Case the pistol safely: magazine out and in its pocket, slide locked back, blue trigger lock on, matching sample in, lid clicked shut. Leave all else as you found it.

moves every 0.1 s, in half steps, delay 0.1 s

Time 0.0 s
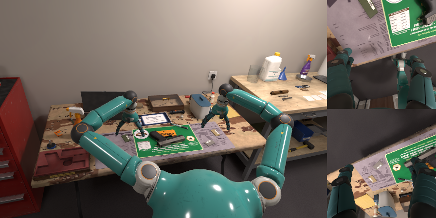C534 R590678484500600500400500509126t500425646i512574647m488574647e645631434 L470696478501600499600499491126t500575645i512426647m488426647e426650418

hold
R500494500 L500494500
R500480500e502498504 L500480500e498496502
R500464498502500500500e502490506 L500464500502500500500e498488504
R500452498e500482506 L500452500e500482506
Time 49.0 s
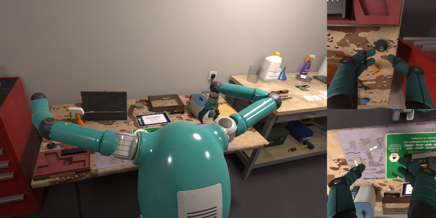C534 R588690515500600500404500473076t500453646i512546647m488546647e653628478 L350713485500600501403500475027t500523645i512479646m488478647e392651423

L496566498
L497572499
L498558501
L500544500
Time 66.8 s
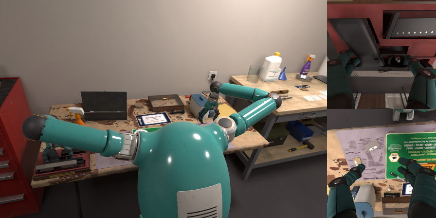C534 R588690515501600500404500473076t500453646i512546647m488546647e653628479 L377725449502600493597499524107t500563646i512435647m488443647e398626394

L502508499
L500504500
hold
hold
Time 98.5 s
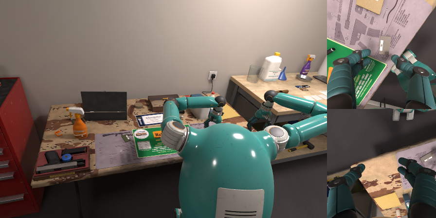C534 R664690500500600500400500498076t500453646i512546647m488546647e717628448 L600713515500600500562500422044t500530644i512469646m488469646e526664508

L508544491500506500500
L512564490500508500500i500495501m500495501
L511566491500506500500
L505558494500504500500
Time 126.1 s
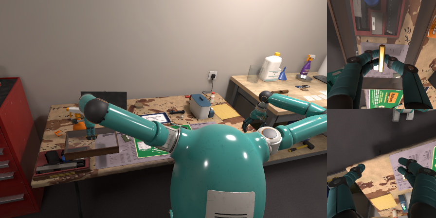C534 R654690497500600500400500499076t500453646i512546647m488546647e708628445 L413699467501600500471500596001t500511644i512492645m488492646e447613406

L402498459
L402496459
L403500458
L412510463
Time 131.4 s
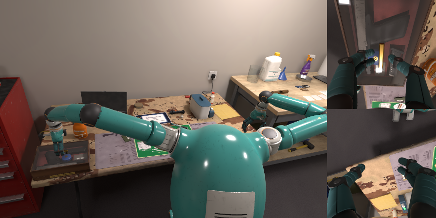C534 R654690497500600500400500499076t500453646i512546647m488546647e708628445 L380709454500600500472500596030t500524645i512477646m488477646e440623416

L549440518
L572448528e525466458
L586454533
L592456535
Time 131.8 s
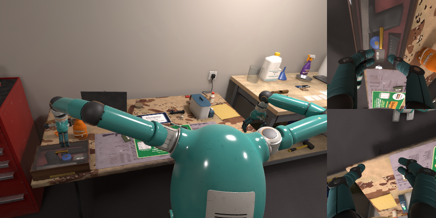C534 R654690497500600500400500499076t500453646i512546647m488546647e708628445 L393696459500600500472500596030t500524645i512477646m488477646e446615408

L595456535
L592456535
L586460533501500499500e518482484
L555476520e508494488
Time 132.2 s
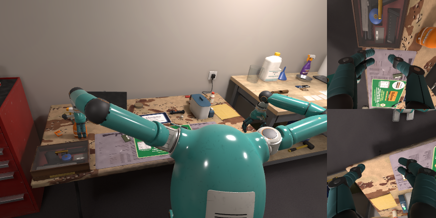C534 R655690497500600500400500499076t500453646i512546647m488546647e708628445 L413687466500600500472500596030t500524645i512477646m488477646e451609403

hold
hold
hold
L500500500500500500500
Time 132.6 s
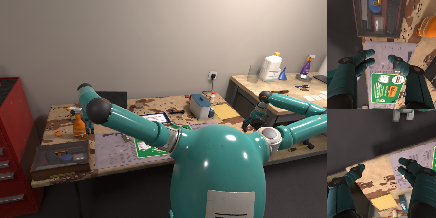C534 R654690497500600500400500499076t500453646i512546647m488546647e708628445 L418685468500600500472500596030t500524645i512477646m488477646e451609402

hold
hold
hold
hold
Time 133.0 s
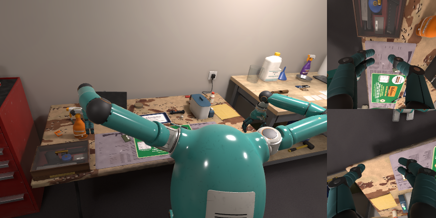C534 R654690497500600500400500499076t500453646i512546647m488546647e708628445 L418685468500600500472500596030t500524645i512477646m488477646e451609402

hold
hold
hold
hold
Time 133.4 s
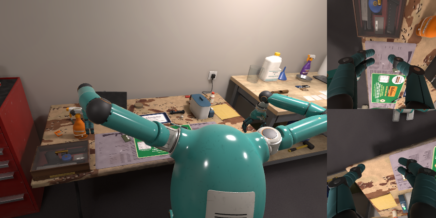C534 R654690497500600500400500499076t500453646i512546647m488546647e708628445 L418685468500600500472500596030t500524645i512477646m488477646e451609402

hold
hold
hold
hold
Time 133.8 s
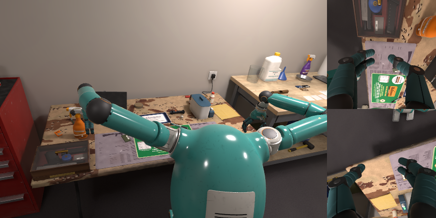C534 R654690497500600500400500499076t500453646i512546647m488546647e708628445 L418685468500600500472500596030t500524645i512477646m488477646e451609402

done
